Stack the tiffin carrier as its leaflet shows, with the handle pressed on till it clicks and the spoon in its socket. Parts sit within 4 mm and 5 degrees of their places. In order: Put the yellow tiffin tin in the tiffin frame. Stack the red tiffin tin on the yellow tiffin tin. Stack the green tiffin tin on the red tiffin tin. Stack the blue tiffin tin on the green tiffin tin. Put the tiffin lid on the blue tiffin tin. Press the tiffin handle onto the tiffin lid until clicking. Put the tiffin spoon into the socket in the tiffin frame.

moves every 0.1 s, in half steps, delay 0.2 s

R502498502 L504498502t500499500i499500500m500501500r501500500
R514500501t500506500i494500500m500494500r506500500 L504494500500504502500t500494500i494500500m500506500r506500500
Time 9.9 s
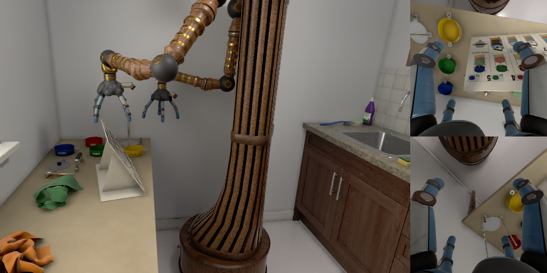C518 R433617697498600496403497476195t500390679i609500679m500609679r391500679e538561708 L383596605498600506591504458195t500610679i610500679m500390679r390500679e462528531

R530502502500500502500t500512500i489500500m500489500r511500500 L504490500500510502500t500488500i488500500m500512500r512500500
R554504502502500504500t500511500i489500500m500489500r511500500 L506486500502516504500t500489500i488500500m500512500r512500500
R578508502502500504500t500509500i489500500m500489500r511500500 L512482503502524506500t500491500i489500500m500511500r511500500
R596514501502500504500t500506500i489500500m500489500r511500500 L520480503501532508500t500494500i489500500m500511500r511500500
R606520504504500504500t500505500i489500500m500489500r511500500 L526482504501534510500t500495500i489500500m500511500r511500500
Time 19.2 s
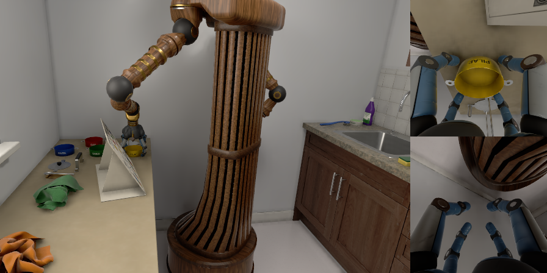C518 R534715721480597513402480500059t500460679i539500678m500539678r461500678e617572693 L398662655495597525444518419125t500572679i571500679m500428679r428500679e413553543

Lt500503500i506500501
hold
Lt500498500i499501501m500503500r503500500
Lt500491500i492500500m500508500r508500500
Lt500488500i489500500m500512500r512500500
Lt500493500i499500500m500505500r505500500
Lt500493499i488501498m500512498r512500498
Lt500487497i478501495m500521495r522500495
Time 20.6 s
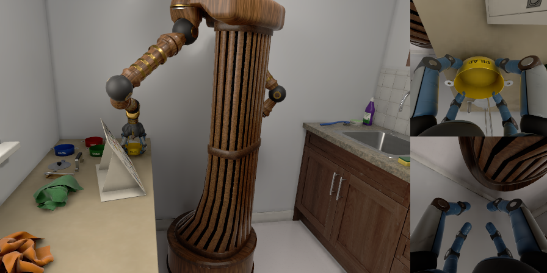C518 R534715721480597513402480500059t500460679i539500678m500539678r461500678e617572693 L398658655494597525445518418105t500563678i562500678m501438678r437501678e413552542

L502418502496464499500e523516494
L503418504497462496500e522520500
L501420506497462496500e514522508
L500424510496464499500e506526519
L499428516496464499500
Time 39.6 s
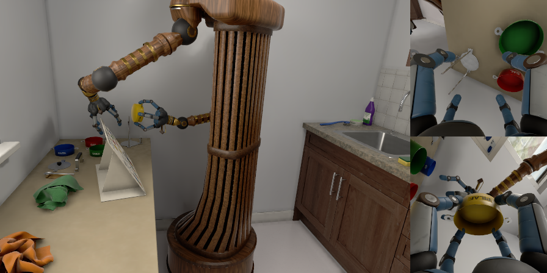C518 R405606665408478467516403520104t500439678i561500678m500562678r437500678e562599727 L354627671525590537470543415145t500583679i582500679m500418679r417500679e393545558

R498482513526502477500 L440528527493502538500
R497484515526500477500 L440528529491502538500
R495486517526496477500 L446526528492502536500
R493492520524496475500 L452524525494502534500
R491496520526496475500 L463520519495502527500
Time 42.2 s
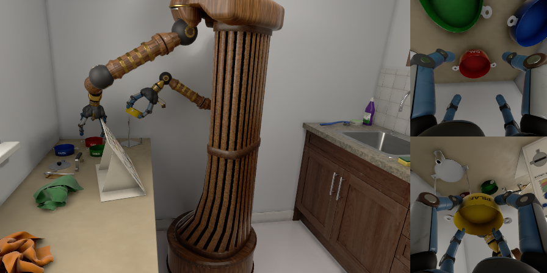C518 R395609685436574478451439438104t500439678i561500678m500562678r437500678e533602711 L327639681478594526451513414145t500583679i582500679m500418679r417500679e385544572

R482512526510494486500
R483512530511494484500
R483510532513492481500e433484468
R485508529514490479500
R488506523516488477500
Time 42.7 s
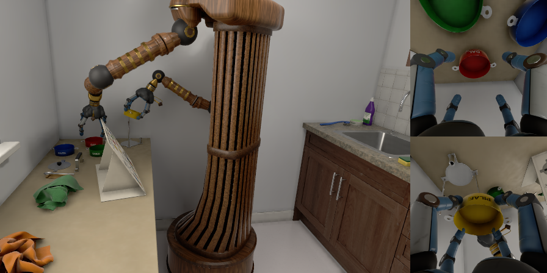C518 R390613692448583482447452430104t500439678i561500678m500562678r437500678e522600707 L327639681478594526451513414145t500583679i582500679m500418679r417500679e385544572

R490504524516490479500e431476468
R494500521517490481500e439476467
R499496514517488481500e445476469
R500492510515490483500e452478474
R501492506512492488500e463482478
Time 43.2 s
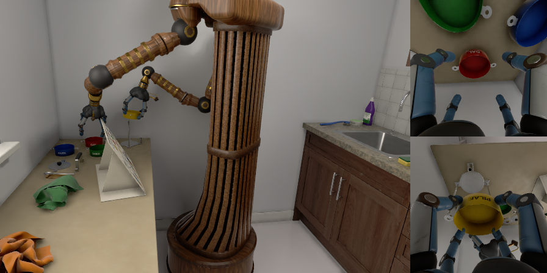C518 R387615699467594490448473419104t500439678i561500678m500562678r437500678e506595698 L327639681478594526451513414145t500583679i582500679m500418679r417500679e385544572

R503494504509494492500e475488484
hold
hold
R493504505502500500500
R479510508
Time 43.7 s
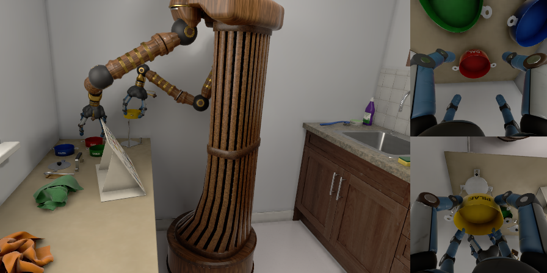C518 R387614700475597496451484414104t500439678i561500678m500562678r437500678e498592694 L327639681478594526451513414145t500583679i582500679m500418679r417500679e385544572

R471518507500500498500
R469522508
R479522508502500500500
R493520503
R500512502500500502500
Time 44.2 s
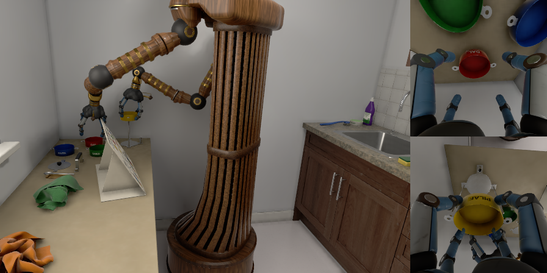C518 R381619702477597496451485414104t500439678i561500678m500562678r437500678e493589693 L327639681478594526451513414145t500583679i582500679m500418679r417500679e385544572

R504502501
hold
hold
R502498500
hold
hold
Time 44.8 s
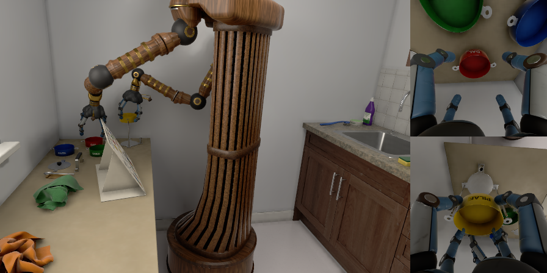C518 R379622702477597497451486414104t500439678i561500678m500562678r437500678e493589694 L327639681478594526451513414145t500583679i582500679m500418679r417500679e385544572

R506502499
R507510497498500500500
R508516499
R504520501
R502528502
R502536500
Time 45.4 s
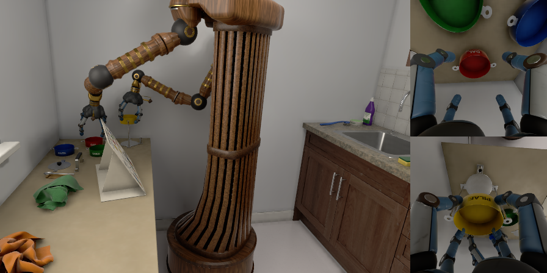C518 R380624702477597496451485414104t500439678i561500678m500562678r437500678e495590694 L327639681478594526451513414145t500583679i582500679m500418679r417500679e385544572

R504552499
R504566499
R504574499e513506502
R504576501e510504500
R504574501t500519496m498469492r532503492
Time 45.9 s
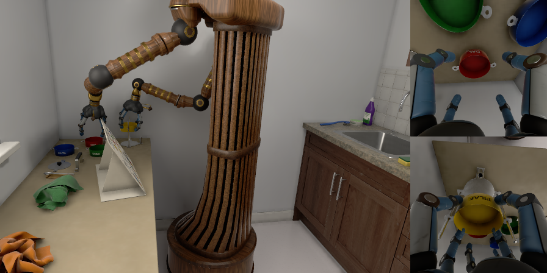C518 R380639702477597496451485414104t500439678i561500678m500562678r437500678e498592696 L327639681478594526451513414145t500583679i582500679m500418679r417500679e385544572

R502568502
R502550502
R504534501
R504524499
R504518499
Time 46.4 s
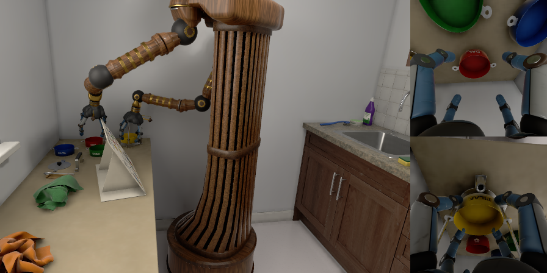C518 R380658702477597496451485414104t500439678i561500678m500562678r437500678e500593697 L327639681478594526451513414145t500583679i582500679m500418679r417500679e385544572

R502508500
hold
hold
R502502502t500515497i477501495m498476495r524502495 L499508506499500496500t500496500i497500500m500502500r502500500
Rt500505499i492500499m499492499r509501499 L497520515501500492500t500493500i495500500m500505500r505500500
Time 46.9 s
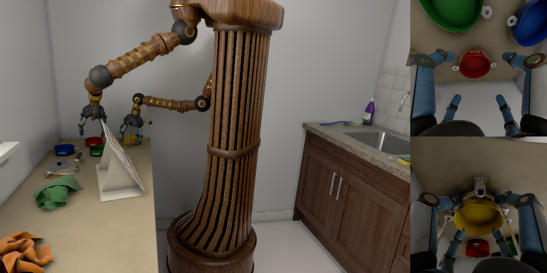C518 R380661702477597496451485414104t500439678i561500678m500562678r437500678e501593697 L327639681478594526451513414145t500583679i582500679m500418679r417500679e385544572

Rt500499500i501500500m500501500r499500500 L494536523502500487500t500494500i494500500e488508545
R502498502t500499500i501500500m500501500r499500500 L493546528501502484500t500497500i495500500m500505500r505500500
R504484499t500498500i502500500m500501500r499500500 L494550523502502487500i496500500m500505500r505500500
R504468499t500498500i502500500m500501500r498500500 L499548514501500492500
R504444499t500494500i506500500m500505500r495500500 L501544506t500499500
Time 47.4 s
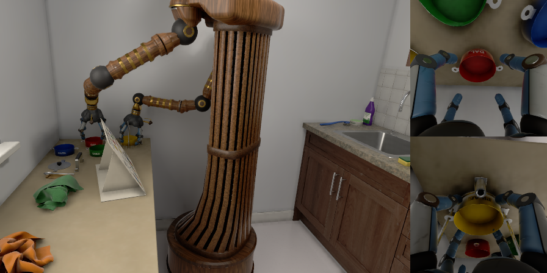C518 R380661702477597496451485414108t500437678i563500678m500564678r435500678e501593698 L326647686487596527452518414135t500577679i577500679m500422679r422500679e383546581

R504424499t500491500i509500500m500508500r492500500 L502542502t500501500i499500500
R502410500r494500501e479490486 L504536499t500494500i489500500m500510500r510500500
R500404502t500496501i504500501 L504524499t500498500i499500500m500501500r501500500
R500400502 L504512501t500494500i492500500m500507500r508500500
R502398502 L502502500t500501500i505500500m500496500r496500500
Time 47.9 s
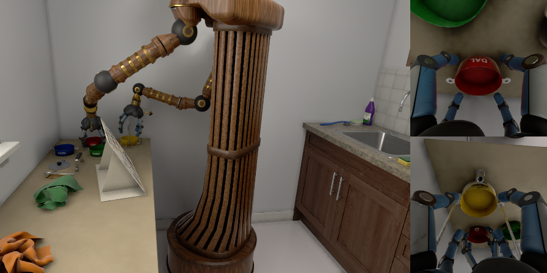C518 R380645702476597496451485414123t500428678i571500678m500571678r428500679e500593696 L325660688492596527453520414129t500576679i573500679m500427679r427500679e385552588

R502400502m500501501 Lm500496500
R502402502500500500500 Li507500500
R513412502499500504500e479488488
R528426499498500511500e507502493 Lt500502500i507500501
R548454497495500519500
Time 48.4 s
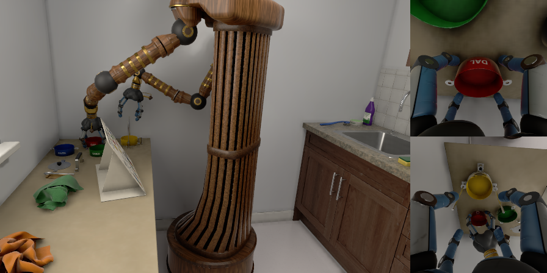C518 R380616702475597496452484414126t500427679i573500679m500573679r427500679e494590694 L325661688491596526453519414126t500573679i571500678m500427679r427500679e385552589

R562480497493500528500 Li507500501
R567492498493500530500
R561494499495500525500 Li507500500
R544496498495500519500 Li507500500
R528498497496500513500 L502502500t500499500i507500500
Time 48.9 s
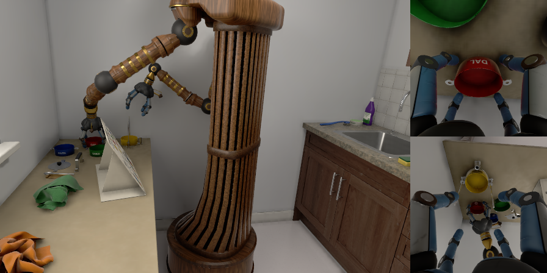C518 R393607700455589492456470415126t500427679i573500679m500573679r427500679e512597699 L325661688491596527453520414128t500574679i572500679m500426679r427500679e385552589

hold
R506500501498498502500
hold
hold
Li505502501
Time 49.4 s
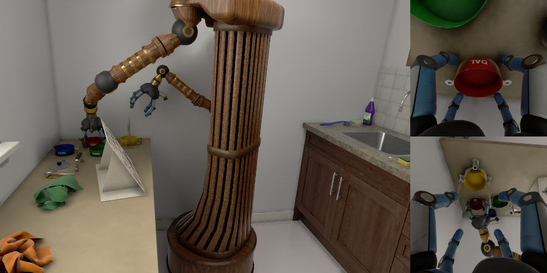C518 R398606700448585490460465415126t500427679i573500679m500573679r427500679e524600706 L325661688492596527453520414127t500574679i574499679m500426679r427500679e385552589

R504500501
R508510501500500498500
R513522502501500494500
R521536504502500491500 Li505502500
R528548507504498491500
R536558508504498489500
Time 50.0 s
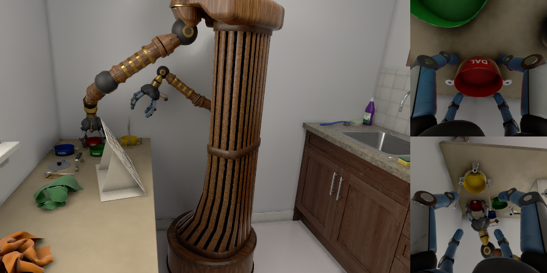C518 R399608700449585490459466415126t500427679i573500679m500573679r427500679e525601707 L325661688492596527453520414127t500574679i574499679m500426679r427500679e385552589

R546568508503498485500
R555580510505498483500 Li504502500
R563590513507498480500
R574598515506498479500
R586602516506498479500
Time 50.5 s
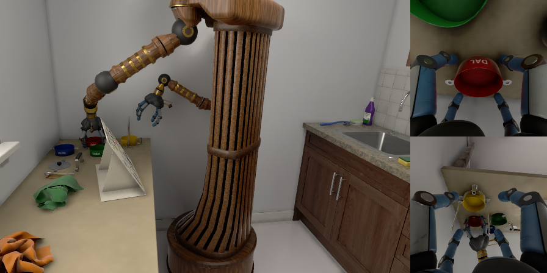C518 R410627702461592493457475414126t500427679i573500679m500573679r427500679e534602712 L325661688492596527453520414127t500574679i574500679m500426679r427500679e385552589

R597606521508498476500
R608608523507498474500e559496524
R620610524507500472500e563494521 Li504502501
R631608524507500470500e563490523
R641604525507498470500e566488524
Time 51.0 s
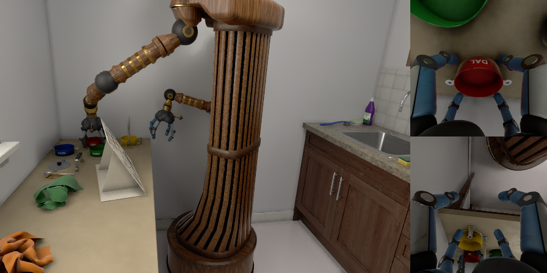C518 R435656708481598500454491411126t500427679i573500679m500573679r427500679e551601721 L325661688492596527453520414127t500574679i574500679m500426679r427500679e385552589

R649598527507498470500e568484524
R656592528507500470500e567482522
R660584527507500470500e565480520 Li504503500
R663574525505500471500e564478519
R665564522505500471500e562476517
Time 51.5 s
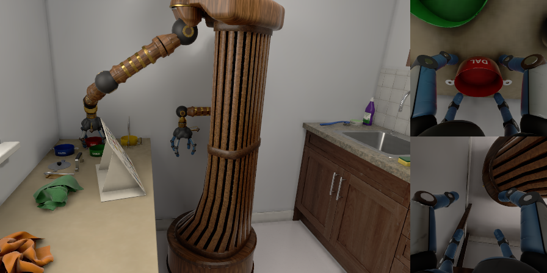C518 R475684715508599506455510411126t500427679i573500679m500573679r427500679e570597728 L325661688492596527453520414127t500574679i574500679m500426679r427500679e385552589

R665554522505500473500e559474513
R659544521505500475500
R650536517503500475500
R639528515504500477500
R628520513502502479500
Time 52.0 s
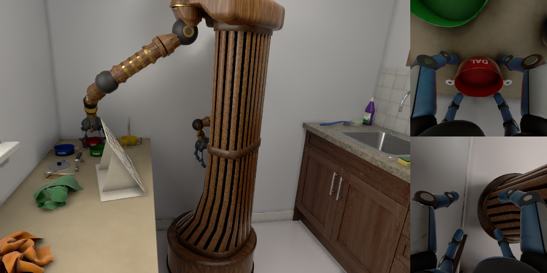C518 R516700722531594511459524412126t500427679i573500679m500573679r427500679e589590733 L325661688492596527453520414127t500574679i574500679m500426679r427500679e385552589

R616514509503502481500 Li503502501
R599510508503500483500
R583506507502500487500 Li503501501
R564502504500500490500
R547500501501500492500
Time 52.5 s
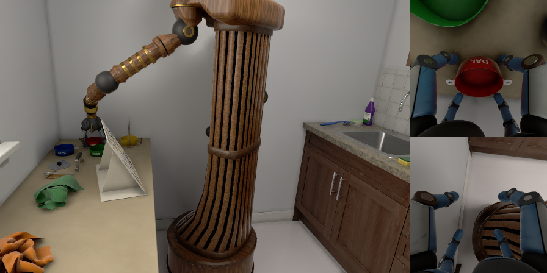C518 R554706726550585515465535413126t500427679i573500679m500573679r427500679e600583735 L325661688492596527453520414127t500574679i574501679m500426679r427500679e385552590

R527500501 Li504501500
R510500500
hold
hold
hold
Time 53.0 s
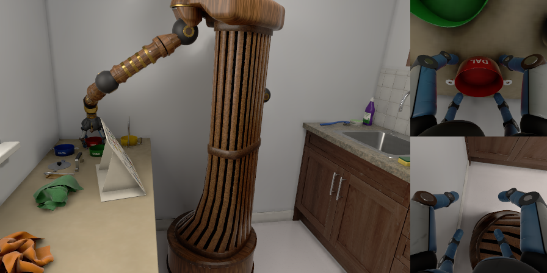C518 R565706727554583515466538414126t500427679i573500679m500573679r427500679e604581736 L325661688492596527453520414127t500574679i574500679m500426679r427500679e385552590

hold
hold
R500502500
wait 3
Lt500495500i496500500m500505500r505500500
Lt500489500i490500500m500510500r510500500
Lt500488500i488500500m500512500r512500500
Lt500495500i488500500m500505500r505500500
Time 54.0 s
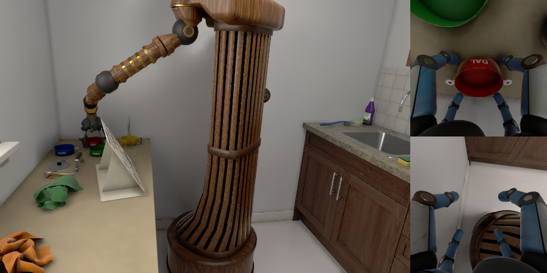C518 R565707727555582515466538414126t500427679i573500679m500573679r427500679e603581735 L325661688492596527453520414126t500573679i574500679m500427679r427500679e385552590

Li495500500r499500500
Lt500497499i497500499m499505499r505500499
Lt500488498i486500498m499517497r518500497
Lt500480495i474500494m500529493r530500493
L502490500t500477494i470500492m500533491r533500491
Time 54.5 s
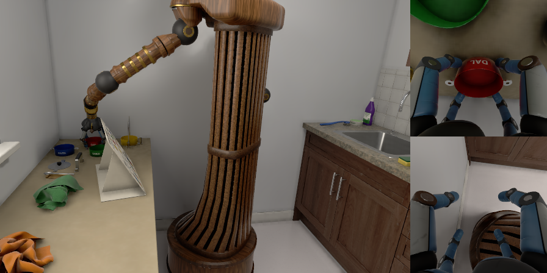C518 R565707727555582515466538414126t500427679i573500679m500573679r427500679e603581735 L325662688491596527453520414108t500563679i563500678m500435679r435500679e385553589

L502476500t500478495e492486491
L502456500500494500500i470500492m499532492r531500492e489478486
L502436500500482498500m498531492e488476482
L502422502497472496500e490474481
L504414501497468496500e487472486
L509412504497466496500e486472490
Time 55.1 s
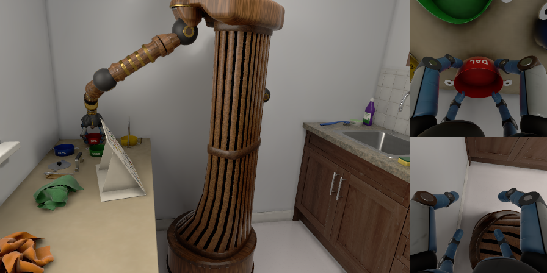C518 R565707727555582515466538414126t500427679i573500679m500573679r427500679e603581735 L325653688490596526458520411105t500562678i562500678m501437678r437500678e383549586

L515416503497464496500e486474492
L525426505497464496500
L534434508495466497500
L545440510497466496500
L555448510498464498500
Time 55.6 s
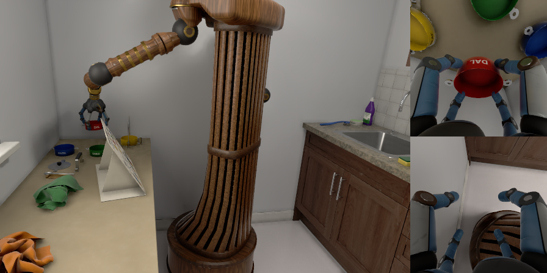C518 R565707727555582515466538414126t500427679i573500679m500573679r427500679e603581735 L327633688485597520487518403105t500562678i562500678m501437678r437500678e381542581

L565456512500464500500
L576464514500466502500
L582472515498466502500e505516515
L589476518498466500500e504520524
L591478520500464500500e508528531
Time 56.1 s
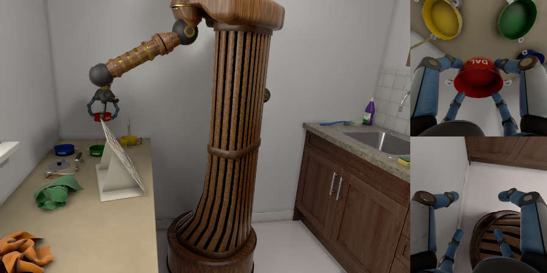C518 R565707727555582515466538414126t500427679i573500679m500573679r427500679e603581735 L343618691479597513523518404105t500562678i562500678m501437678r437500678e382544581

L591478518500464500500
L593478517498466500500
L597480519498468500500
L595486519498468500500m497531492e506524552
L586494516498466500500e488498553
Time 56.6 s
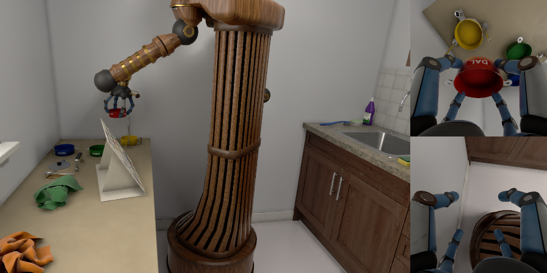C518 R565707727555582515466538414126t500427679i573500679m500573679r427500679e603581735 L367612695475597505554518417105t500562678i562500678m501437678r437500678e385552588

L567504512498468502500e479480549
L544512508500470502500e481480538
L525516503500476502500e487484529
L513516502500482500500e491488518
L506512499500490500500e494492509
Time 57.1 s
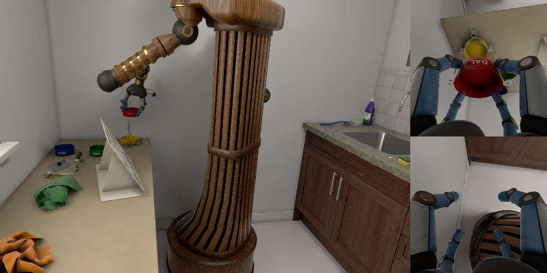C518 R565707727555582515466538414126t500427679i573500679m500573679r427500679e603581735 L386611699473596497576519438105t500562678i562500678m500437678r437500678e383552600

Le497496505
hold
hold
Li470501492r531498492
hold
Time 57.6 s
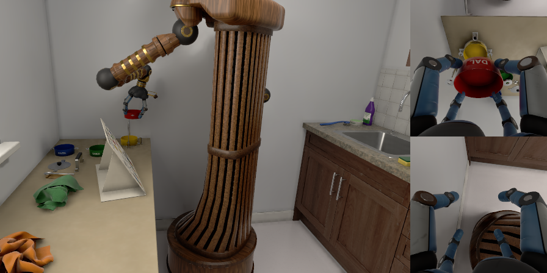C518 R565707727555582515466538414126t500427679i573500679m500573679r427500679e603581735 L388614700473596494581520445105t500562678i562500678m500437678r437500678e381550603

hold
hold
hold
L499498496
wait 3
L488506502500498498500
L475514507500496498500
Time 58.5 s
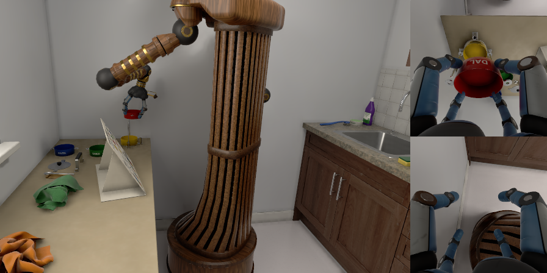C518 R565707727555582515466538414126t500427679i573500679m500573679r427500679e603581735 L387614699473596494581520444105t500562678i562500678m501437678r437500678e381550602

L465524509501496496500
L467528506501496496500
L478532502e502504502
L494534501e504506501
L500532500e506508499
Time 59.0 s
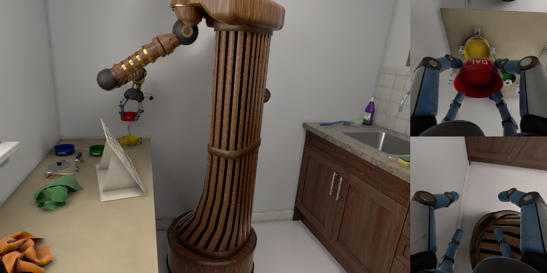C518 R565707727555582515466538414126t500427679i573500679m500573679r427500679e603581735 L380619701476597493583517447105t500562678i562500678m501437678r437500678e382551603

L502530498
L501548496
L501570496t500480495i473503494m497530493r532497492
L501586494t500482495i475506495m497528494r532496493e516524511
L499590494t500484496i477507495m496526495r531494493e515524515
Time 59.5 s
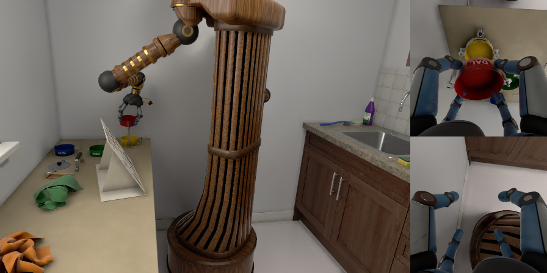C518 R565707727554583515466538414126t500427679i573500679m500573679r427500679e603581735 L380628702475597496583519448103t500560679i560497677m500437678r434501679e384554602

R500498498 L500566498t500486497i494501499m496523496r524499494e513518514
L504542499t500489498i500500501m494517498r519500496e510514508
L504528499t500491498i503499501m494514498r515500497e507508505
L502522498t500493499i504499501m494512499r513501498
Lt500494499i503498500m497510499r510502498
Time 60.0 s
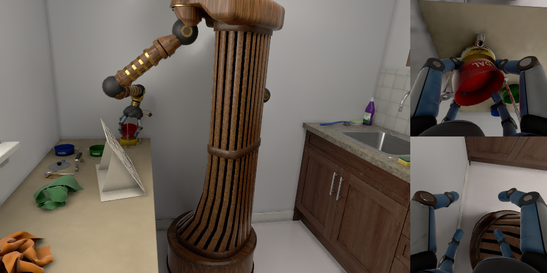C518 R565707727555582515466538414126t500427679i573500679m500573679r427500679e603581735 L379648701476597494583517447103t500560678i552502677m501438678r437498679e388560604

L502502500m499510499
Li499499500m499511499r512502498
Lt500491498i496499499m499512498r513502497
L500498498t500493498i496500499m499510498r510502498
Lt500498500i499500500m499503500r503501500
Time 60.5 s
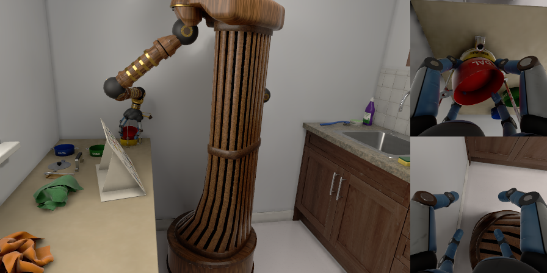C518 R565707727555582515466538414126t500427679i573500679m500573679r427500679e603581735 L379651701476597494583517447103t500561678i557500678m498438679r439498678e389561604

L502496500t500501500i501500500m500499500r499500500
L502494500t500501500i502500500m500498500r498500500
Lt500501500i503500500m500498500r498500500
Lt500502500i503500500m500497500r498500500
Lt500505500i508500500m500494500r495500500
Lt500512500i516499500m501489500r489501500
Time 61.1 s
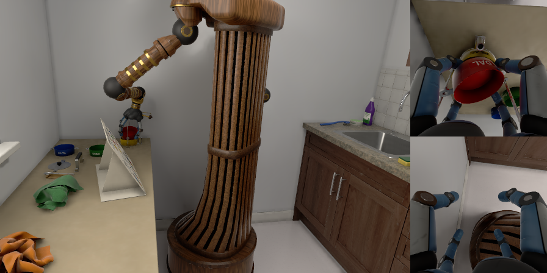C518 R565707727555582515466538414126t500427679i573500679m500573679r427500679e603581735 L379651701476597494583517447107t500564678i559501678m499437679r436498679e389561604

Lt500509500i514499500
Li509499500r493502500
Lr498501500
Li500500501
hold
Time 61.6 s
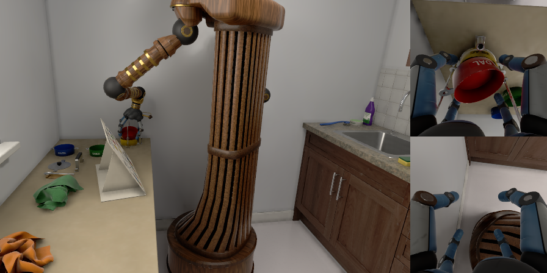C518 R565707727555582515466538414126t500427679i573500679m500573679r427500679e603581735 L379651701476597494583517447129t500574679i575500679m499425679r425500679e389561604

hold
L503494495512506498500t500504500i504500500m501496500r496500500
L503490493522512498500
L504488491528514497500t500504500
L506490491530516496500
L505490493530516496500
L503490495526514497500e512492435
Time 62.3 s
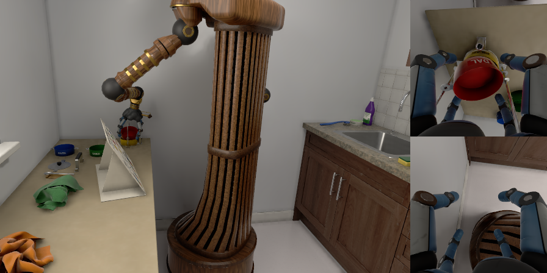C518 R565707726555582515466538414126t500427679i573500679m500573679r427500679e603581735 L380649701478597511579525444136t500578679i578500679m500422679r422500679e390561593

L504494497516508497500
L502498498
hold
hold
hold
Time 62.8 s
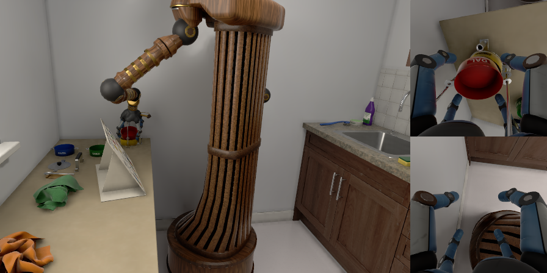C518 R565707726555582515466538414126t500427679i573500679m500573679r427500679e603581735 L381647701481594527575532442137t500579679i579500679m500422679r422500679e393560580

hold
Lt500494500i494500500m500506500r506500500
Lt500488500i489500500m500511500r511500500
Lt500488500i488500500m500512500r512500500
Lt500489500i488500500m500512500r512500500
Lt500498500i496500500m500504500r504500500
Lt500490499i486500498m500514498r514500498
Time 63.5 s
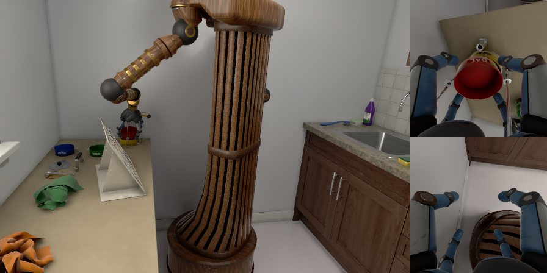C518 R565707726555582515466538414126t500427679i573500679m500573679r427500679e603581735 L381647701481594527575532442122t500571679i572500679m500429679r429500679e393560580

Lt500483496i475500494m500525494r525500494
Lt500477495i467500491m500534491r534500491
Lt500479495
Li470500492
Lt500481496i472500493m499529493r529500493
Lt500482496i473500493m499528493r528500493
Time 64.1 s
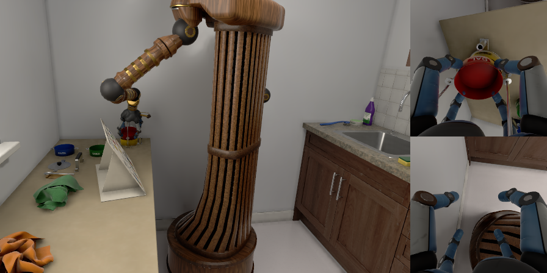C518 R565707726555582515466538414126t500427679i573500679m500573679r427500679e603581735 L381647701481594527575532442104t500561678i562500678m501438678r438500678e393560580

Lt500483496i475500494m499526494r526500494
Lt500484496
Li476500494m499525494r525500494
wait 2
L502494502491502498500
L501490504483502495500
L501488506480502493500
L501488506480502493500
L501488504479502494500
L501486504479500494500i475499494m498526494r526499494
